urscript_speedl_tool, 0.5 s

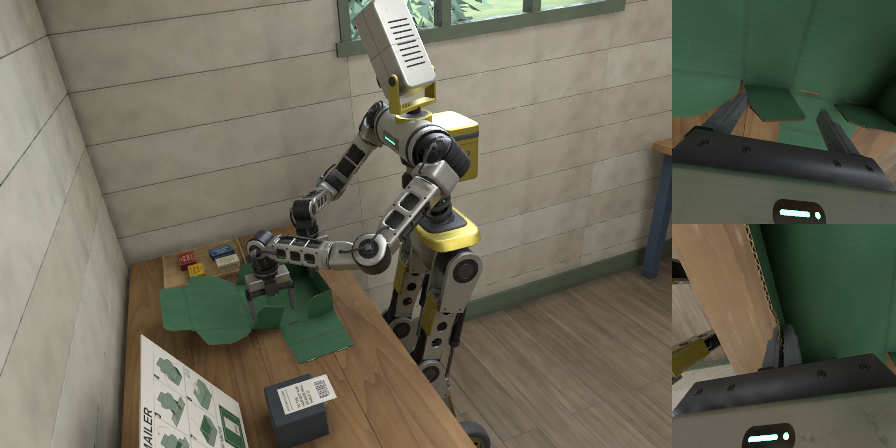R -155 843 1339, 4 99 -12, -94 -1 -34, 3. L -257 821 1129, -1 100 0, 93 1 37, 98. Base. Camera 892, -5 45 89, 99 10 0

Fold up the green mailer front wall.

speedl(in_tool([0.000, 0.000, 0.000, 0.00, 0.00, 0.00]), a=5) # right
rq_move(255) # right
speedl(in_tool([0.000, 0.059, -0.043, -0.16, 0.00, 0.00]), a=5) # left
rq_move(41) # left
set_base([0.000, 0.000, 0.000])
